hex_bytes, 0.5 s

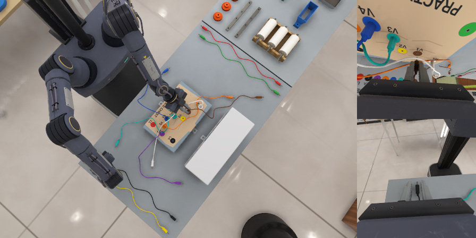R -425 1212 9, -60 64 48, 63 0 78, 22. L 35 1185 230, 56 77 -31, 49 0 87, 11. Base. Camera 2131, -1 99 15, 100 1 0

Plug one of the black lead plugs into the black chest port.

68F8069487E8804810CD28998098AD8107F67F2FFF800800800
